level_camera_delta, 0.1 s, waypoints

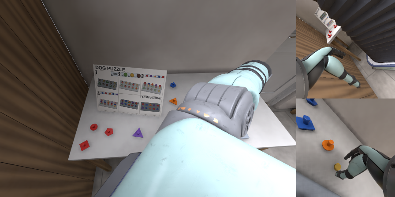R 493 675 507, 0 100 0, 1 0 100, 29, tips 12 11 104, 12 68 106, 6 37 63. L -242 660 -310, 0 100 0, 5 0 -100, 81, tips 13 10 103, 18 -89 104, 3 -90 105. Base. Head -55 52. Camera 1475, 2 80 60, 100 -2 0

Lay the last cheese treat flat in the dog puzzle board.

R500526500499500499479t500515500i500484500m500500500 L500500500501500499500 B500500500 E502499
